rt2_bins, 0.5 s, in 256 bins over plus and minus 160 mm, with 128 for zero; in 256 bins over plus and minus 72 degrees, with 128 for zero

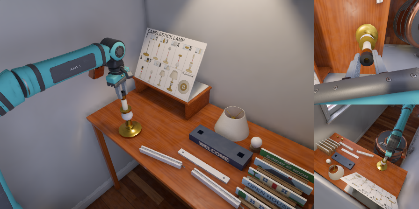R 700 -1 237, 1 0 -100, -99 -14 0, 29. Base. Camera 177 -690 816, 58 53 -61, 62 -78 -8

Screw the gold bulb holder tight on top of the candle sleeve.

0 128 128 127 128 128 32 255 128 128 128
